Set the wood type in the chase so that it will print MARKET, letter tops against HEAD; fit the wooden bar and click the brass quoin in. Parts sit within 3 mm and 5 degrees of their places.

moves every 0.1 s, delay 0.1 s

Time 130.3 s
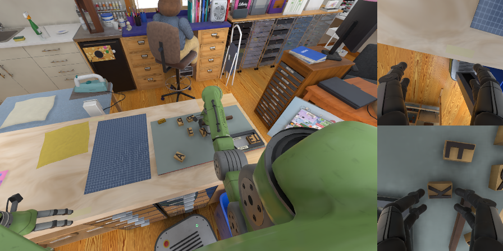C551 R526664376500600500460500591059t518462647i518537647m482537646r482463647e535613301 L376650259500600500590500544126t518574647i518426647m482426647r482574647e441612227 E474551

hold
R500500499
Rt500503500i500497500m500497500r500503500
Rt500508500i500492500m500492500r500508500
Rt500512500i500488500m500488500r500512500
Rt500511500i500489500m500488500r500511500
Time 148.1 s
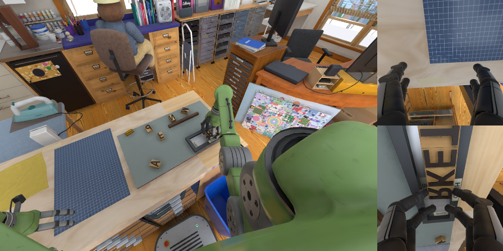C551 R528663368482596481552493415045t518471647i518531647m482517643r482483644e540612304 L376653259500600500590500544126t518574647i518426647m482426647r482574647e441615227 E474551

Rt500509498i500487497
Rt500503499i500496499
Rt500499500i500501500r500499500
Rt500499500i500501500m500502500r500498500
Rt500499500i500502500m500503500r500497500
Rt500498500i500503500m500504500r500497500
Rt500495500i500506500m500508501r500492501
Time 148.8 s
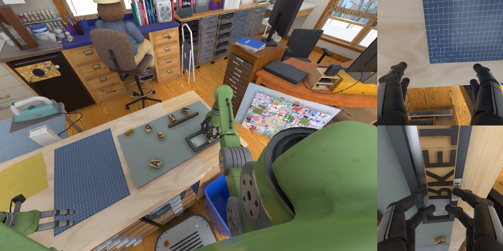C551 R528663368482596481552493415049t518468647i518533647m482518643r482482644e539612303 L376653259500600500590500544126t518574647i518426647m482426647r482574647e441615227 E474551

Ri500508500m500513502r500486502
Rt500498499m500513502r500487502
Ri500502500m500509502r500491502
Ri500498500m500505501r500495501
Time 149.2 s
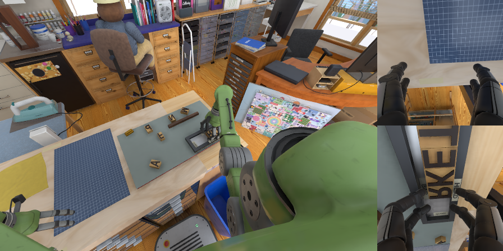C551 R528663368482596481552493415060t518464647i518540647m482530645r482470646e539612303 L376653259500600500590500544126t518574647i518426647m482426647r482574647e441615227 E474551

R500495499i500496500
R500490498500501500500i500496500
R495486495500506500500m500501500r500499500
R488483492501512499500
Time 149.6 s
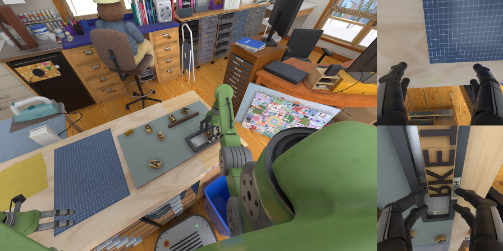C551 R528661368481596481552493415057t518464646i518537647m482535646r482465647e539611303 L376653259500600500590500544126t518574647i518426647m482426647r482574647e441615227 E474551

R476485485502523498500
R464488479502534497500e491506467
R455493473502544496500e490514463
R449497470501549495500
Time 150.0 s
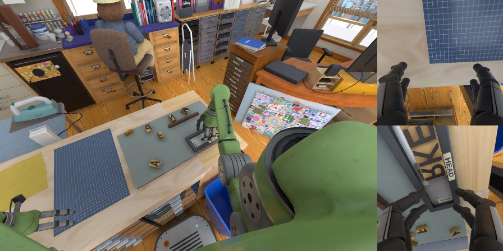C551 R518655362480597490521495402056t518464646i518536647m482535646r482465647e537610293 L375652258500600500590500544126t518574647i518426647m482426647r482574647e441615227 E474551

R446500469499552495500
R446500470498552495500
R447500471498551495500
R448500472497551495500
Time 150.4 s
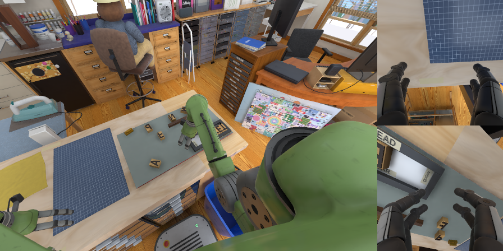C551 R496653351487599504448497415056t518464646i518536647m482535646r482465647e534610279 L376651259500600500590500544126t518574647i518426647m482426647r482574647e441614227 E474551

R448501471496551496500
R447502471495551498500
R452502474495547499500
R459503477495541500500
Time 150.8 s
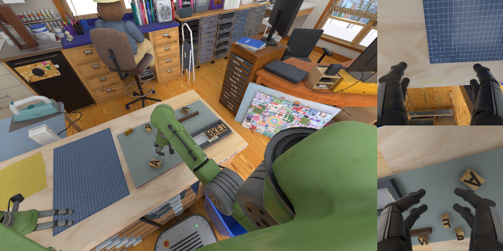C551 R473654338498600506403500474056t518464646i518536647m482535646r482465647e526608280 L376651259500600500590500544126t518574647i518426647m482426647r482574647e441614227 E474551

R470503483496530500500
R482502489497519501500
R493500495498510501500
hold
